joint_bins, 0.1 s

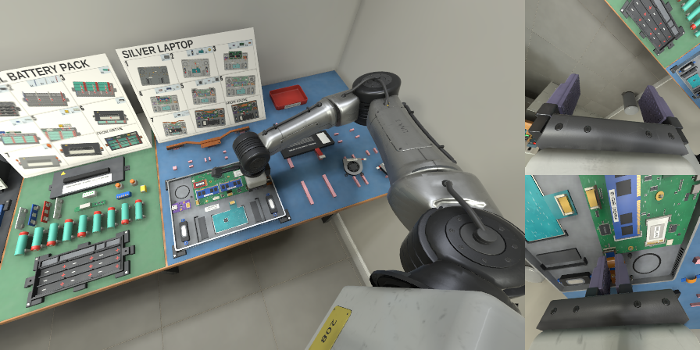R joints 72 55 -91 123 72 -82 9, 408 -236 36, 0 0 -100, 87 -50 0, 12. L joints 125 60 -112 93 107 -98 31, 511 403 334, 0 0 -100, 0 -100 0, 94. Torso joints 301. Base. Head -48 62. Camera 203 -48 611, 31 -35 -88, -74 -67 0

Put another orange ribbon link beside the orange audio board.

128 128 128 128 128 128 128 24 128 128 128 128 128 128 128 255 128 128 128 128 128 128
